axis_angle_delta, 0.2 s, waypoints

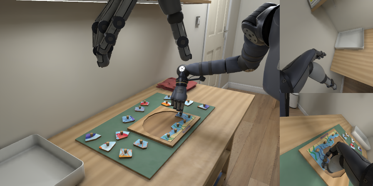R 226 -515 38, 0 0 -100, 43 90 0, 5, tips 15 31 125, 16 59 126, 7 44 68, -10 42 60, -22 40 54. L 507 138 483, 0 0 -100, -100 0 0, 96, tips 15 12 123, 21 -106 124, 4 -106 125, -13 -107 122, -28 -104 102. Base. Camera 549 435 543, -10 -92 -37, -99 12 -1

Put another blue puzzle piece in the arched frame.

right position: 0.0 0.0 -0.1; rotation: 0.52 0.42 0.74 0.3; gripper: 0.9; thumb: 0.0 -0.2 0.0; index: -0.1 0.4 0.0; middle: 0.0 0.0 0.0; ring: 0.0 -0.1 0.0; little: 0.0 0.0 0.0
left position: 0.1 0.0 0.0
base: 0.0 0.0 0.0
